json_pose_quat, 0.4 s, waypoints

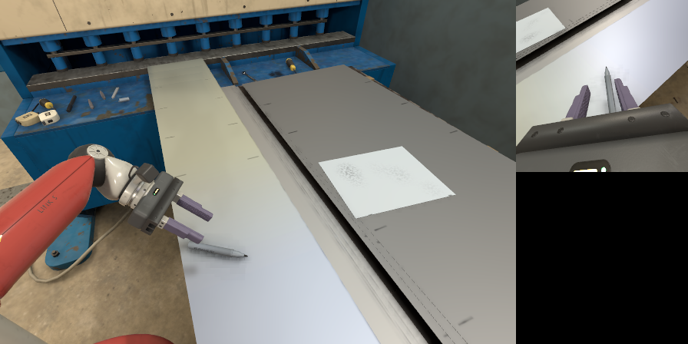R 354 160 70, 69 -45 -56, -52 -85 5, 45. Camera 354 -191 506, 24 70 -67, 94 -35 -2
{"arm": {"position": [0.354, 0.160, 0.070], "rotation": [0.146, 0.854, -0.227, 0.445], "gripper": 0.045}}

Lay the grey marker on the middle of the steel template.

{"arm": {"position": [0.335, 0.161, 0.061], "rotation": [0.132, 0.851, -0.258, 0.438]}}
